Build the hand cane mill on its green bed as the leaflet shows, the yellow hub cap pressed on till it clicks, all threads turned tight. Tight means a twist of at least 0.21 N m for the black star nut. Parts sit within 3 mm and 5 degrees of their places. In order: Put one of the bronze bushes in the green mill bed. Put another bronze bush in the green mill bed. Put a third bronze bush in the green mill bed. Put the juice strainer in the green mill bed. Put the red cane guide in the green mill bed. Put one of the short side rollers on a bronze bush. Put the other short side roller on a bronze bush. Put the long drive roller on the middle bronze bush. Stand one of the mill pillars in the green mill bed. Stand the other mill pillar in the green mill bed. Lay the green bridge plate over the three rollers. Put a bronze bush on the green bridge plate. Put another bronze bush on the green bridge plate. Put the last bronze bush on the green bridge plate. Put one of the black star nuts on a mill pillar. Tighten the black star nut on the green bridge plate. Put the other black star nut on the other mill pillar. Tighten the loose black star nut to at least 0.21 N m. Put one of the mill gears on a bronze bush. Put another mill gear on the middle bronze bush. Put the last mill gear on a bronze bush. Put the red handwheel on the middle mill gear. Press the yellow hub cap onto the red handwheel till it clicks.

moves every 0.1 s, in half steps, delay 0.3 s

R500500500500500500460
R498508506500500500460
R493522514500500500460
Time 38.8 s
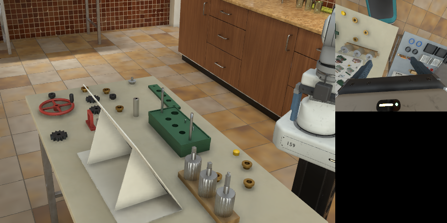C528 R593611444500600501577500436110e631526524

R488542531500502500460
R481564545500502500462
R478578556
R476582558500502500500
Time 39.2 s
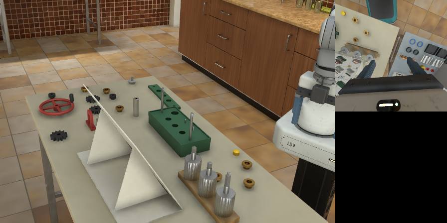C528 R592614446500600501577500436086e631526524

R476584558
R474584560500502500500
R474584560
R476584560500502502500
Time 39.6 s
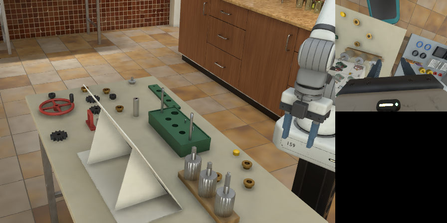C528 R587631457501600501576500435053e630526526

R476584560500504502500
R476586560
R474586560
R476584560500502502500
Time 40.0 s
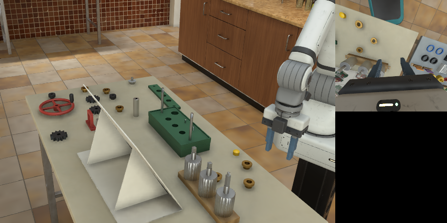C528 R582649470501600500575500434053e625527524

R476582558
R478580558500502500500
R481568547
R484548535
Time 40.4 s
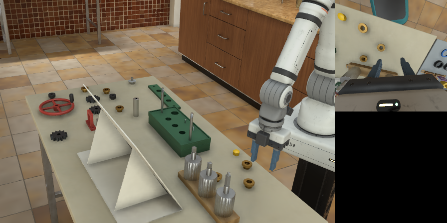C528 R577667483501600500574500432053e615530519

R491526519
hold
R500500502
hold
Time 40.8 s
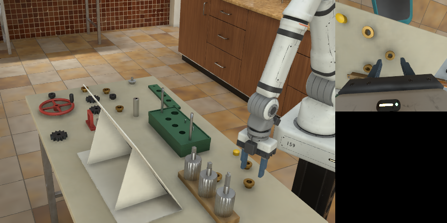C528 R573680492501600500573499432053e603535514

hold
R500508500
R500520498
R500532498500502500500
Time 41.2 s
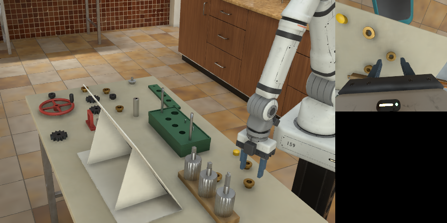C528 R573681492501600500573499432053e602536514

R500542500
R500540500
R500530500
R500516500
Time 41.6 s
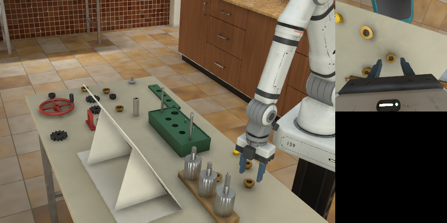C528 R573686492501600500573499431053e598538511

hold
hold
R500500500500500500460
R500500500500500500460
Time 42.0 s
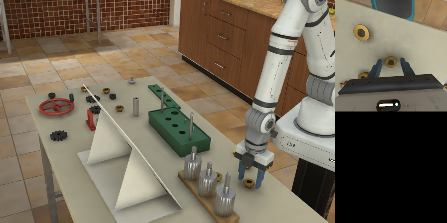C528 R573691492501600500573499431053e593543507

R500500500500500500460
R500500502500500502460
R500500502500500500460
hold
hold
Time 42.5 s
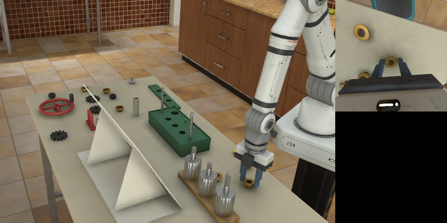C528 R573691492501600500573500431036e593543507

hold
R498482504
R495462516
R487450545
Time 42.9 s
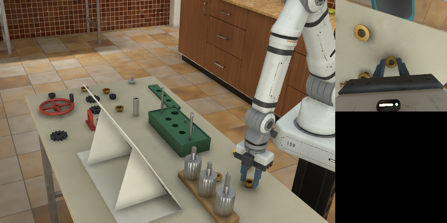C528 R573691492501600500573499431034e593543507

R477450574
R466456592
R458464601
R452468601
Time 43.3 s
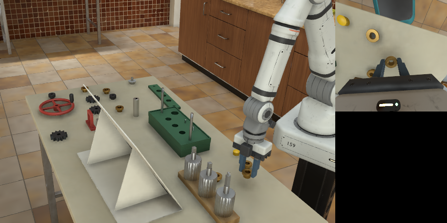C528 R571684499501600500573499431034e597538514

R448470600
R444470596
R438470592
R432474589
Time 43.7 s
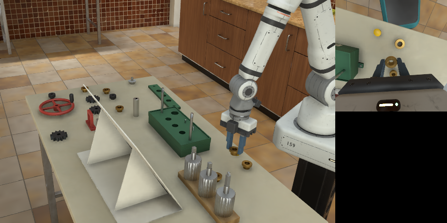C528 R562676519501600499573498431034e600533529

R427478587
R421484585
R417486582
R413492576
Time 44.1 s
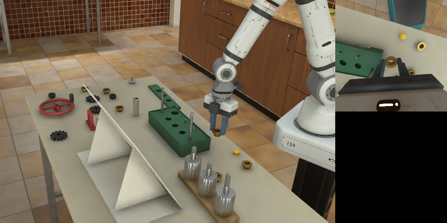C528 R549670538501600499573498431034e599533540

R410500570
R410516564
R415530556
R434534540
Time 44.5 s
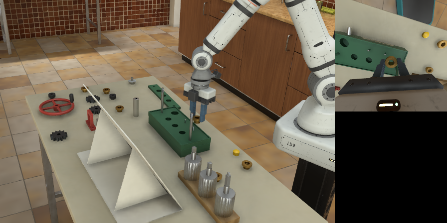C528 R531668555501600499573498431034e591536548

R458528525
R481516511
hold
hold
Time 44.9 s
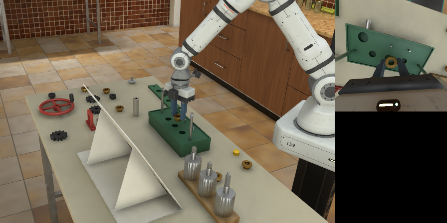C528 R516674565502600499573498431034e578546554

hold
hold
R500510498
R500518496
R500520498
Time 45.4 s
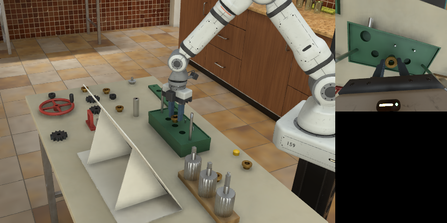C528 R514675566501600499573499431034e576548555

R500514500
R500510500
R500508500
R500506500
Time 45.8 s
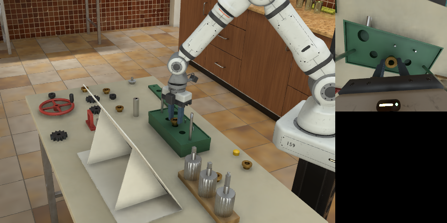C528 R514678566501600499573499431034e574549555

hold
hold
hold
R500504500
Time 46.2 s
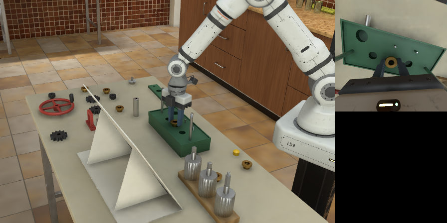C528 R514680566501600499573499431034e573550555

R500508500
R500510500
R500508500
hold
R500502500
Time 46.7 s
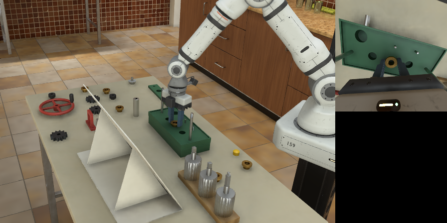C528 R514681566501600499573499431034e573551555

hold
hold
R500502500500500500510
hold
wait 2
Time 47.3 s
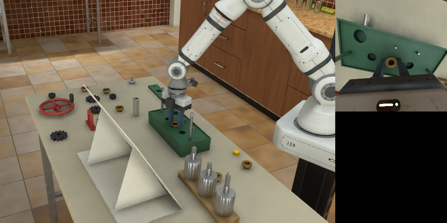C528 R514682566501600499573499431034e572551555

R500500500
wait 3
R502484500500500500509
R510466497
R531452490
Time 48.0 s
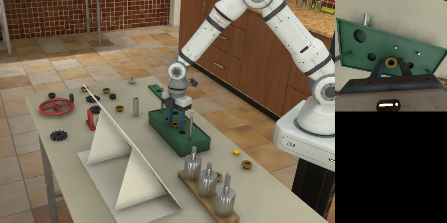C528 R514682566501600499573499431044e572551555

R557452482500502500500
R578464473500504500500
R592482464500506498500
R595494454500506498500
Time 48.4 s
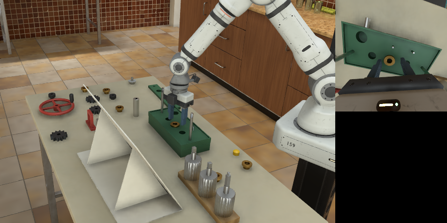C528 R517676565501600499573499431053e577547554

R591498444500506500500
R582502435500506500500
R571506425500506498500
R557510414500506498500
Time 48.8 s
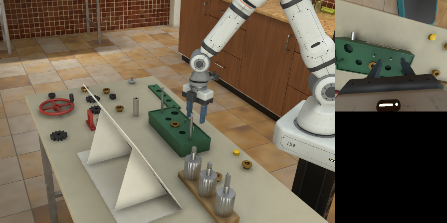C528 R535671557501600500570499429053e590538550

R544512405498508500500
R528514400498508500500
R511518397500506500500
R495522396500506498500
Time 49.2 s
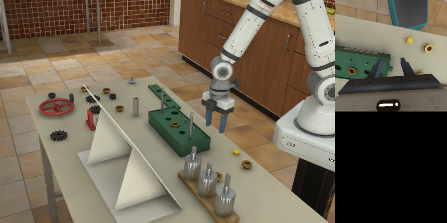C528 R551672542501600500567500426053e597533542

R483522395498506498500
R473522399498504500500
R472520408498504500500
R475514429
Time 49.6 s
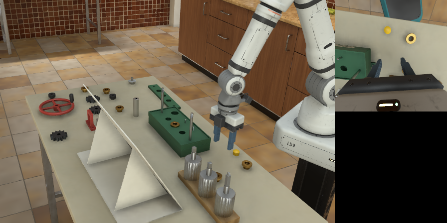C528 R554676521501600501563500422053e596535531

R479510453498502500500
R486504477
hold
hold
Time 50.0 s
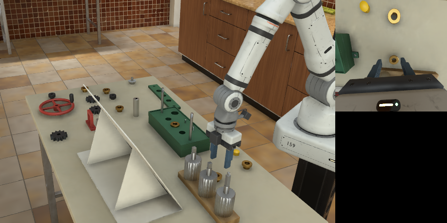C528 R549680502501600501560500420053e590540520

hold
R500512500
R500526500
R500538500
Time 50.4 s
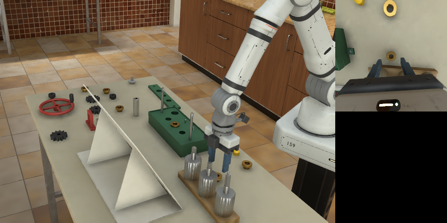C528 R548681499501600500560500420053e589541519

R500544500
R500536500
R498526500
R500512500
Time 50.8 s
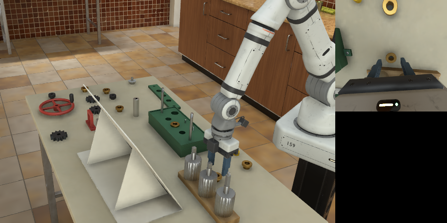C528 R548686499501600500560500420053e586544517

hold
hold
hold
R500500500500500500460
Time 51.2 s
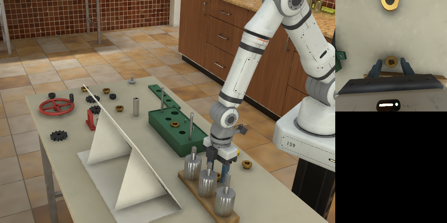C528 R547692499501600500560500420053e581548515

R500500500500500500460
R500500500500500500460
R500500500500500500460
R500500500500500500464
hold
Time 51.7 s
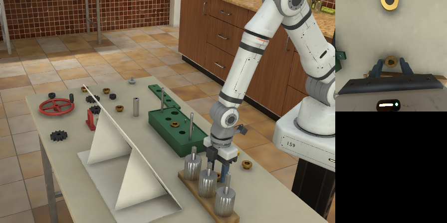C528 R547692499501600500560500420045e581547515

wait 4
R502482506
R509466515500498500500
R521452541500490500500
R532450568500484500500
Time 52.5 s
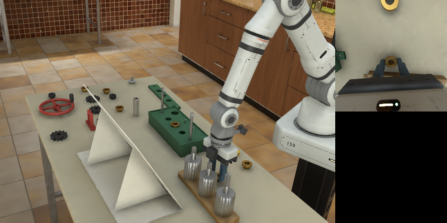C528 R547692499501600500560500420035e581548515

R536454588500480500500
R532460596502476500500
R521462601502474500500
R505462602502472500500
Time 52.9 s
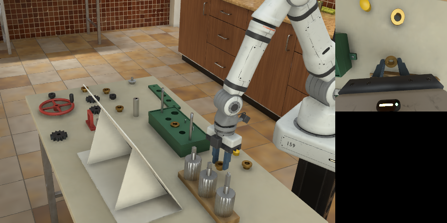C528 R551683507501600500565499424035e589540522

R484464601502468500500
R462470597502466500500
R435478584502466500500
R416488572502466500500
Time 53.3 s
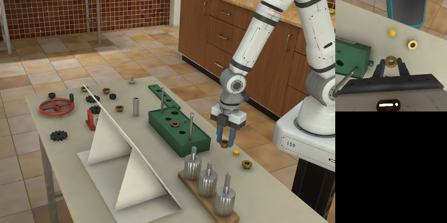C528 R556674528501600499578499437035e598533535

R403494554502470500500
R396498541500474500500
R402504528500476500500
R415514520500482500500
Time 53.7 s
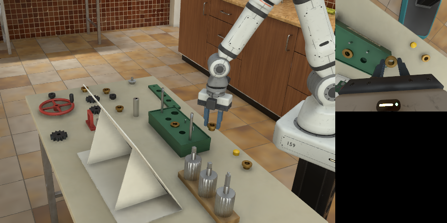C528 R544670545501600499591499459035e596534544

R445524512500490502500
R474530506500496502500
R494520500
hold
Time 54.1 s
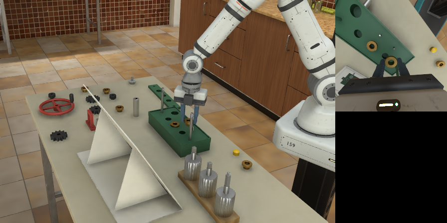C528 R524671552502600499597498475035e584541547

hold
R500500500
R500502500
R500510500
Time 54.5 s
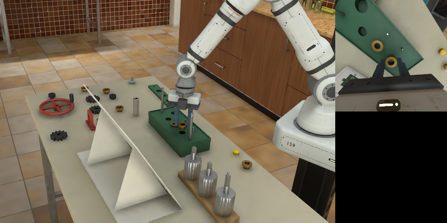C528 R521675553501600499597499477035e579544548

R502516500
R500518500
R500514500
R500512500
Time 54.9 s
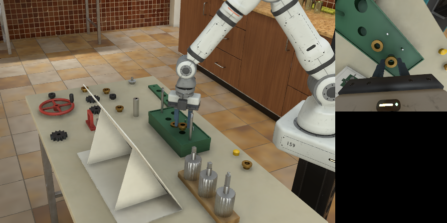C528 R521676553501600499597499477035e579545548

R500508502
R500504500
hold
hold
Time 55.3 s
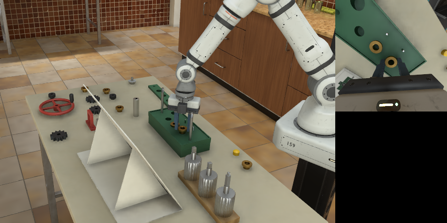C528 R521679553501600499597499477035e577546548

hold
R500504500
R500508500
R500510500
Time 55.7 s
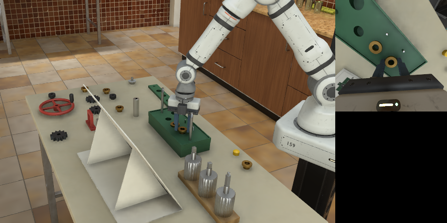C528 R521680553501600499597499477035e576547548

R500510500
hold
hold
hold
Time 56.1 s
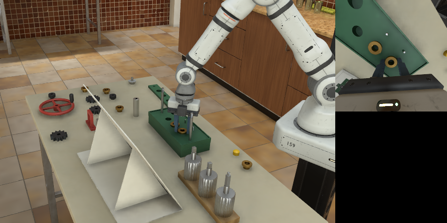C528 R521682553501600499597499477035e575548548

R500502502502498500510
R500502502502498500509
R500502500500500500500
hold
hold
